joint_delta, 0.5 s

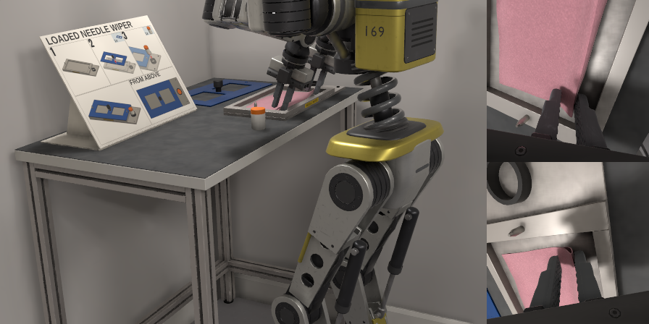R joints 104 82 -127 115 -109 50 -61, 410 -369 28, 34 6 -94, -92 -18 -34, 18. L joints 87 -20 -109 79 72 -79 25, 367 -156 27, 34 6 -94, -92 -18 -34, 18. Torso joints 430. Base. Camera -816 1357 485, 63 -72 -31, -76 -65 -4

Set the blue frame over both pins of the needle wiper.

R545533550541529591447503 L553554562589537452507508 B500500500
